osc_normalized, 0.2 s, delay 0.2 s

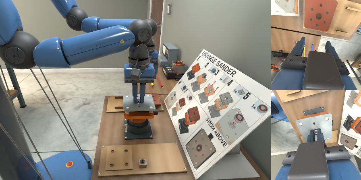R 498 -162 131, 1 0 -100, 100 -5 1, 13. L 571 84 110, 0 0 -100, -100 4 0, 72. Base. Camera 424 -671 443, 11 87 -47, 99 -11 2

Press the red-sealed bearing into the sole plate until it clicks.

[0.000, 0.000, -0.006, 0.000, 0.000, 0.000, 0.71, 0.000, 0.000, 0.000, 0.000, 0.000, 0.000, -0.53, 0.000, 0.000, 0.000]
